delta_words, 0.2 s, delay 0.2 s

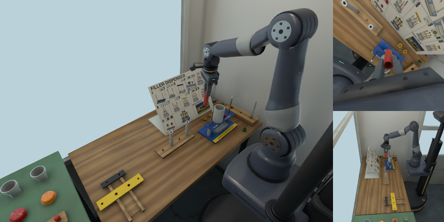R 198 520 816, -1 100 0, -16 0 99, 24. Base. Camera 778, -2 62 79, 100 3 0

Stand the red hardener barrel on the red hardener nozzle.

R right 83 up 37 away 8 tipaway 0 close 4 B500500500
